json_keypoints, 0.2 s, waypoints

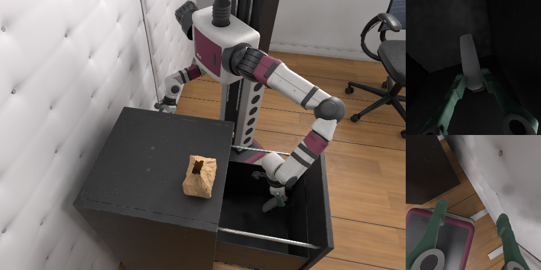R 278 -158 482, 47 13 -87, 3 -99 -13, 100. L 133 535 610, -19 25 -95, -75 -67 -2, 32. Camera 645 759 1569, -35 -52 -78, -83 56 0
{"right": {"points": [222.4, -173.4, 587.1, 276.4, -98.6, 489.8, 280.6, -217.5, 474.6]}, "left": {"points": [156.7, 505.3, 723.6, 113.8, 517.4, 609.2, 152.9, 552.3, 610.3]}}

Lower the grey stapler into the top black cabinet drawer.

{"right": {"points": [222.5, -173.4, 578.1, 276.5, -98.5, 480.8, 280.5, -217.5, 465.5]}, "left": {"points": [157.5, 504.7, 715.5, 126.7, 527.7, 601.4, 141.6, 541.0, 601.8]}}
